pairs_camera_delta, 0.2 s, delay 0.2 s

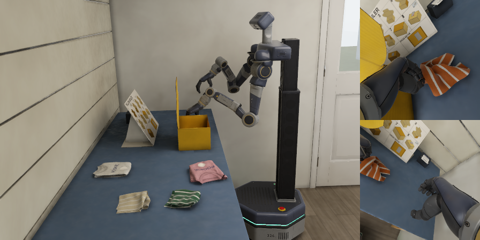R 178 -206 2503, -1 96 29, -100 0 -1, 60, tips 15 9 124, 21 84 125, 4 84 125, -13 85 122, -28 86 110. L 79 17 2284, -3 96 29, 100 2 3, 1, tips 16 -42 122, 21 -58 125, 4 -57 124, -12 -54 121, -28 -56 109. Base. Camera 728, -4 -96 -29

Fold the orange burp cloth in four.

R: position x=+0 y=+0 z=+0 grip=+1 thumb thumb_x=+0 thumb_y=+0 thumb_z=+0 index index_x=+0 index_y=+0 index_z=+0 middle middle_x=+0 middle_y=+0 middle_z=+0 ring ring_x=+0 ring_y=+0 ring_z=+0 little little_x=+0 little_y=-1 little_z=+0 | L: position x=+3 y=-7 z=-1 rotation rx=+0.0 ry=+0.1 rz=-0.1 grip=-1 thumb thumb_x=+0 thumb_y=-5 thumb_z=-2 index index_x=+0 index_y=+5 index_z=-2 middle middle_x=+0 middle_y=+2 middle_z=-1 ring ring_x=+0 ring_y=+0 ring_z=+0 little little_x=+0 little_y=+0 little_z=+0 | base forward=+0 left=+0 turn_left=+0.0
